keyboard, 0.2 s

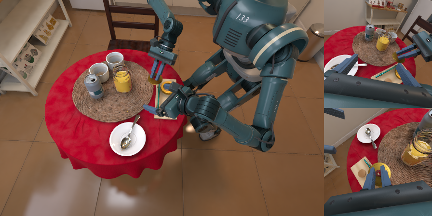R 1 574 515, -31 77 -55, -86 1 50, 16. L 12 521 370, -67 51 54, 62 -3 79, 110. Base. Camera 706, 5 85 53, 100 -5 0

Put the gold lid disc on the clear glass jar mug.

R> a34 r22 w27 e1 x8 L> a37 f20 w36 i3 e4 j4
